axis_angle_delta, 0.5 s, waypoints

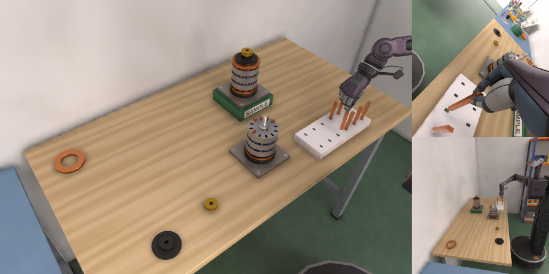R 410 -196 158, 0 1 -100, 1 100 1, 0, tips 13 34 104, 16 47 105, 6 37 53, -8 35 48, -18 35 43. Base. Camera 19 681 891, 56 -42 -72, -60 -80 0

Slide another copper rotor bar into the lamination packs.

position: 0.7 2.0 12.0; rotation: 0.01 0.12 -0.99 4.1; gripper: 0.0; thumb: 0.3 1.3 -0.5; index: 0.1 -1.3 -0.5; middle: 0.0 0.1 -0.1; ring: 0.0 0.2 -0.2; little: 0.0 0.1 -0.1
base: 0.0 0.0 0.0
